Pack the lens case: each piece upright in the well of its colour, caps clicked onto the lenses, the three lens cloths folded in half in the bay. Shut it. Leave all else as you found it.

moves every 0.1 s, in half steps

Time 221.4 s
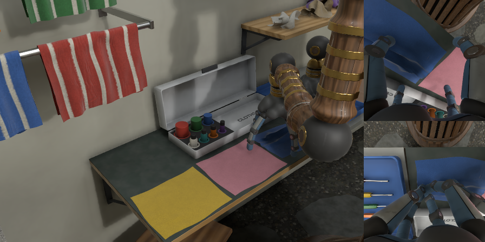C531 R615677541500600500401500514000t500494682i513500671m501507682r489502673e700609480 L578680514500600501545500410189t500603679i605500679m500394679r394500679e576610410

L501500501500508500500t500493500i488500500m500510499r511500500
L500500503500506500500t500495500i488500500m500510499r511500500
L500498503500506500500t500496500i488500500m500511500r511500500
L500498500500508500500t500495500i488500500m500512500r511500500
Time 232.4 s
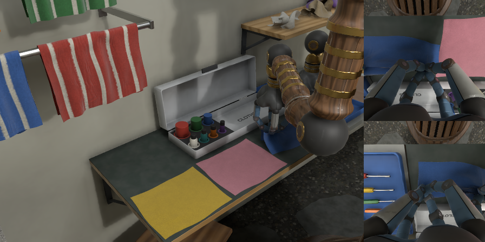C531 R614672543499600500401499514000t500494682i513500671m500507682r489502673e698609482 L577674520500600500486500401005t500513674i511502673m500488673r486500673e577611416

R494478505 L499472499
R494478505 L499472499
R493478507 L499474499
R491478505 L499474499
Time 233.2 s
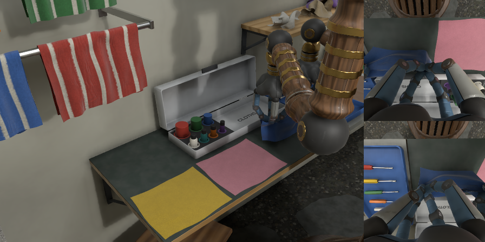C531 R610662546500600501401500514000t500494682i513500671m500507682r489502673e694610486 L575663519500600500486500401005t500513674i511502673m500488673r486500673e578611417

R500496500
hold
hold
hold
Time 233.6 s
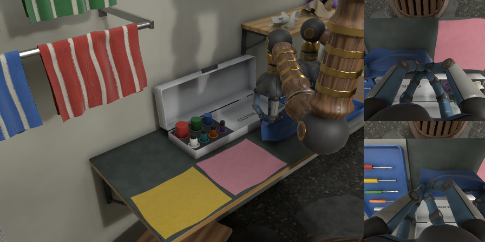C531 R610662546500600500401500514000t500494682i513500671m500507682r489502673e694610486 L575662520500600500486500401005t500513674i511502673m500488673r486500673e578611417

hold
hold
hold
hold
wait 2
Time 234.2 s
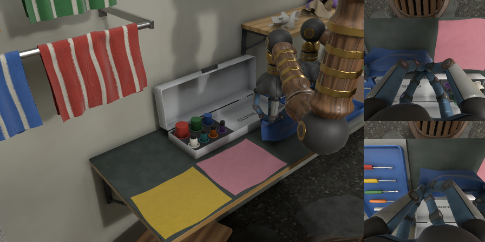C531 R610662546500600500401500514000t500494682i513500671m500507682r489502673e694610486 L575663520500600500486500401005t500513674i511502673m500488673r486500673e578611417

R488500511503500500500 L488500511503500503500
R477502522508500500500 L478502523507500504500
R472502526511500500500 L474504527507498504500
R474500527513500502500 L472504526507498504500
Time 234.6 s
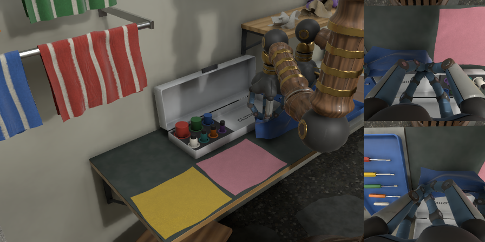C531 R605663551500600506401499514000t500494682i513500671m500507682r489502673e691611488 L570663525498600504486503401005t500513674i511502673m500488673r486500673e579611420

R474502527511500503500 L472504526508500503500
R474502525510500502500 L474502525508500503500
R474500525511500500500 L474502525507500504500
R474502525513500502500 L475504526507500504500
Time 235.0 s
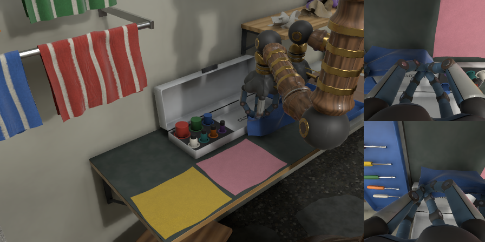C531 R599664557499599514401497514000t500494682i513500671m500507682r489502673e687611492 L564664531495600509486508401005t500513674i511502673m500488673r486500673e580611422

R472502526511500503500 L474504527507500504500
R475502526510500502500 L474502527507500504500
R478506523510500502500 L478508523507500504500
R482512522510500502500 L482512519507500504500
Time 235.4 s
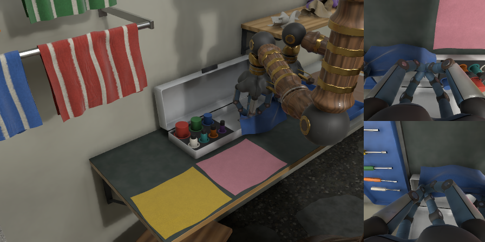C531 R593665563498598521401495514000t500494682i513500671m500507682r489502673e683611494 L559666537493599513486512402005t500513674i511502673m500488673r486501673e582611426

R485514519510500502500 L484512518506500503500
R487514518510500502500 L485512519506500503500
R488514519508500500500 L485514519507500504500
R485514519507500502500 L485516519506500503500
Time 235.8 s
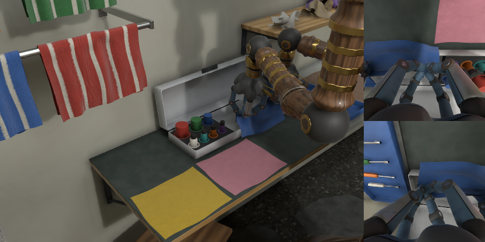C531 R590669568497596527401494513000t500494682i513500671m501507682r489502673e681611496 L555670542490598517485516402005t500513674i511502673m500488673r486501673e583611428

R484514521508500503500 L485514519506500503500
R485514519510500502500 L485514519506500503500
R487514518508500500500 L487514518506500503500
R487514518506500500500 L485514516506500503500
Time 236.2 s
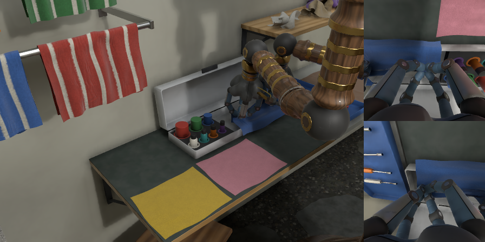C531 R586672573497594533401492513000t500494682i513500671m501507682r489502673e679611498 L551673547489597521485519403005t500513674i511502673m500488673r486501673e584611431

R488514517 L487514515
R488514517501500501500 L488514514
R488514517 L490514515
R490514515 L490514515
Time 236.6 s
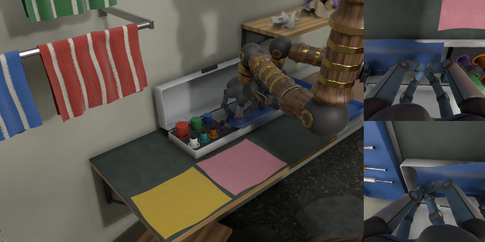C531 R583675576496594533401492513000t500494682i513500671m501507682r489502673e676611500 L549676550489597521485520403005t500513674i511502673m500488673r486501673e585611435

R490514515 L487514515
R490512515 L487512515
R490512515 L488512514
R490510515 L490510515
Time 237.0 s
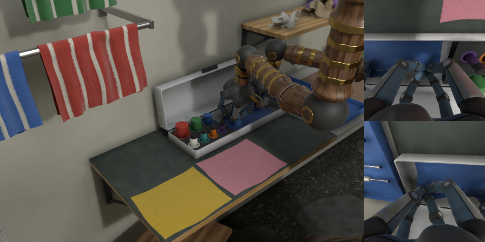C531 R581679580496594533401492513000t500494682i513500671m501507682r489502673e673611503 L546680554489597521485520403005t500513674i511502673m500488673r486501673e587610440

R490506515 L488508514
R490504515 L488504514e513494529
R491504514 L491504514
R491504514 L492504512
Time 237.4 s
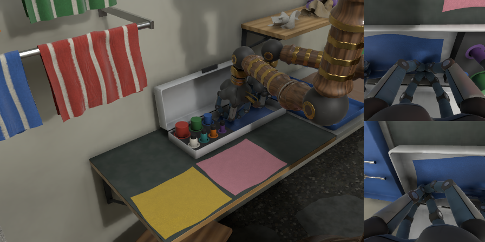C531 R578680584496594533401491513000t500494682i513500671m501507682r489502673e670610505 L543682558489597521485520403005t500513674i511502673m499488673r486501673e589609445

R491504514 L488504514
R490502515 L488504514
R490504515 L490504512
R490502512 L490502512
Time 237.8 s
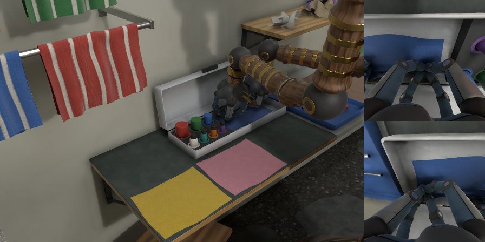C531 R575682587496594533401491513000t500494682i513500671m501507682r489502673e667609508 L541683561489597522485520403005t500513674i511502673m499488673r486501673e590608450

R496502507 L494502505
hold
hold
hold
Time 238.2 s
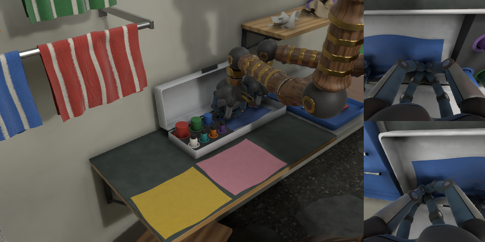C531 R575682588496594533401491513000t500494682i513500671m501507682r489502673e666609509 L540683562488597522485520403005t500513674i511502673m499488673r486501673e590608451

hold
R497488500506500500500 L497486500504500502500
R496476501508500500500 L493476501507500502500
R494472500508500500500 L493472501508500503500
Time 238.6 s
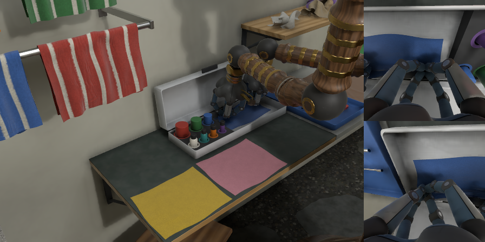C531 R574679589496593537401490512000t500494682i513500671m501507682r489502673e666609508 L539680563487596525485523404005t500513674i511502673m499488673r486501673e590608450

R494472500508500500500 L494472500510500505500
R496472501510500502500 L494470500510500502500
R496474501510500502500 L494470500510500502500
R494474503507500502500 L493472501508500503500
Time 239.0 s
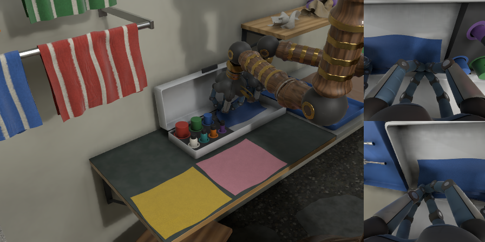C531 R572673589494590543401488511000t500494682i513500671m501507682r489502673e667609507 L538674563485594532484529406005t500513674i511502673m500488673r486501673e588609445

R494474505506500500500 L493474504507500502500
R493474507506500500500 L493472507507500502500
R493472507504500502500 L491474505506500503500
R494472508504500502500 L493472504506500503500
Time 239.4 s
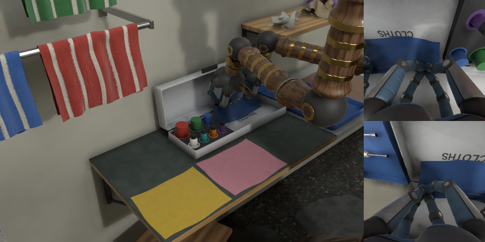C531 R570667591493589546401487511000t500494682i513500671m501507682r489502673e666609508 L536668565484592536483533407005t500513674i511502673m500488673r486501673e588609444

R494474508504500502500 L494472505507500502500
R494474505504500502500 L493472507
R494472505504500502500 L491474505504500502500
R494474508504500502500 L491474505507500502500
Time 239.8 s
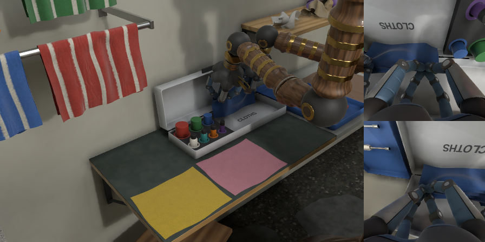C531 R569661593492587548402486510000t500494682i513500671m501507682r489502673e665609508 L534662567483590540483537409005t500513674i511502673m500488673r486501673e587609444

R494476508 L493474504507500502500
R497484503503500500500 L496482501
R500492500
L501498499
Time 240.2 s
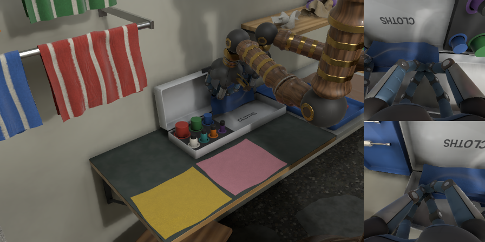C531 R568659594492587549402485510000t500494682i513500671m501507682r489502673e665609509 L533659568483589542483539409005t500513674i511502673m500488673r486501673e587609443

hold
hold
hold
hold
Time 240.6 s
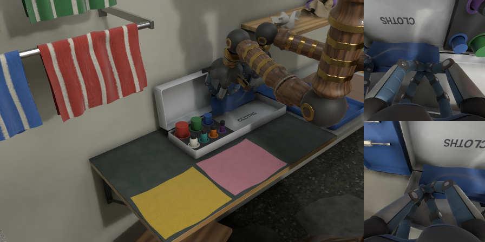C531 R568659594492587549402485510000t500494682i513500671m501507682r489502673e665609509 L533659568483589542483539410005t500513674i511502673m500488673r486501673e587609443

hold
hold
hold
hold
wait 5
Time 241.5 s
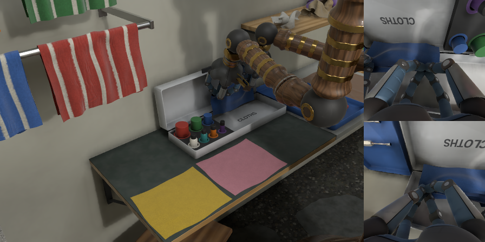C531 R568659594492587549402485510000t500494682i513500671m501507682r489502673e665609509 L533659568483589542483539410005t500513674i511502673m500488673r486501673e587609443

R501506499 L503508497
R503514500 L503516497
R504518499 L503518497
R506516497500502500500 L503516494
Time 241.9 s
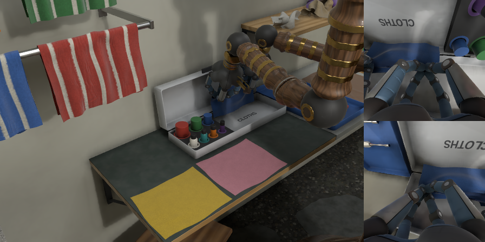C531 R568661594492587549402485510000t500494682i513500671m501507682r489502673e665609509 L533662568483589542483539409005t500513674i511502673m500488673r486501673e587609443

R507514493497502497500 L507514490497500500500
R510512488494500497500 L510512488494500497500
R512510486494500497500 L510510485493500496500
R513510485493502496500 L512510483493502496500
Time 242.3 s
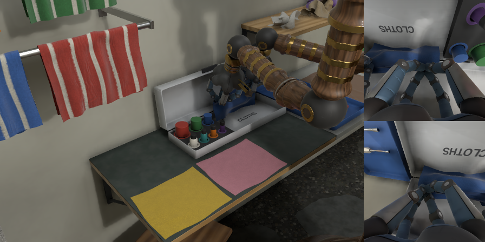C531 R570664592494588547401487511000t500494682i513500671m501507682r489502673e666609508 L535665565484591539483536408005t500513674i511502673m500488673r486501673e587610442

R512510483492502497500 L512510483493502496500
R512510486492500497500 L510510485493500496500
R512510486492500494500 L510510485493500496500
R512510486492502494500 L512510486490500495500
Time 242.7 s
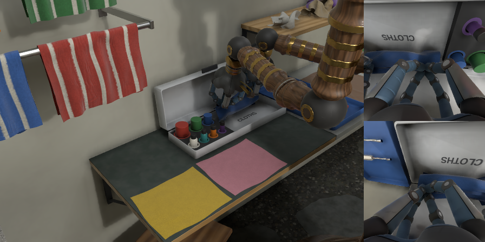C531 R572667588497591541401491512000t500494682i513500671m501507682r489502673e665609508 L538668562488593534484532407005t500513674i511502673m500488673r486501673e587610442

R512510486493502496500 L510510485490500495500
R512512486492502497500 L510510485492500494500
R513512485490500495500 L512512483492500494500
R512512486490500495500 L512512486490500495500
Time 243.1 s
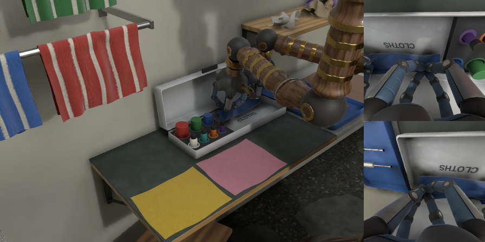C531 R575670585500594535401495513000t500494682i513500671m501507682r489502673e665609509 L540671559492596528485526405005t500513674i511502673m500488673r486501673e587609443

R512512486492502494500 L510512485490500495500
R512512486492502494500 L510510485492500494500
R510512488490500495500 L510510485492502494500
R510510488492500497500 L510510488492502494500
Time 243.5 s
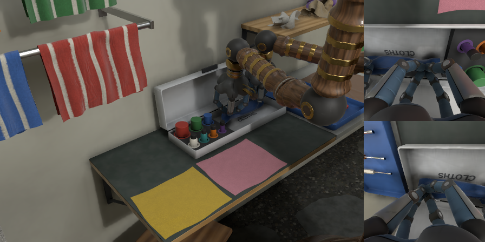C531 R577673582504595530401500514000t500494682i513500671m501507682r489502673e665609509 L542674556495597522486521403005t500513674i511502673m500488673r486501674e588609445

R512510486493502496500 L510512488492500494500
R512512486493502496500 L509510486492500497500
R510510488493500496500 L509510486493500498500
R509510489494500497500 L510510488494500497500
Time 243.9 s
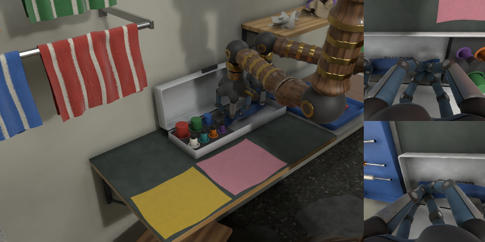C531 R580676579507597523401504514000t500494682i513500671m501507682r489502673e664609510 L545677553499599515486515402005t500513674i511502673m499488673r486501674e588609447

R509510489494502497500 L509510486494500497500
R509510489494502497500 L508510488494500497500e508498512
R509510489494500497500 L508510488494500497500
R510510488494500497500 L509508489496500496500
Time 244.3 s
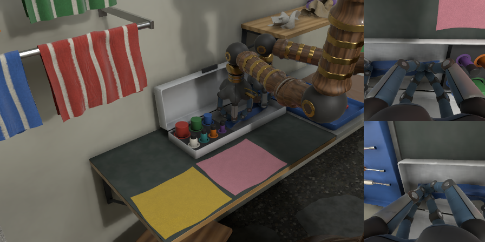C531 R581678577509598519401507515000t500494682i513500671m501507682r489502673e664609510 L547679551501599511486511402005t500513674i511502673m499488673r486501674e589609447

R510510488494500497500 L509508489494500497500
R509510489494500497500 L509510489494500497500
R509508489494502497500 L509510489494500497500
R509508489494502497500 L508508488494500497500
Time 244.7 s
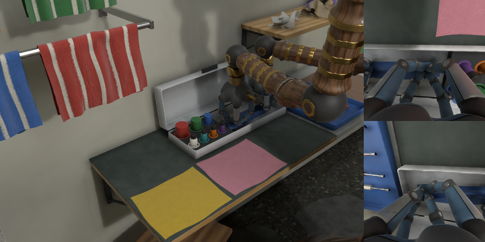C531 R583681574512598515402510515000t500494682i513500671m501507682r489502673e664609510 L549682548504600507486508401005t500513674i511502673m499488673r486501674e589608448

hold
L502500496499500499500
hold
hold
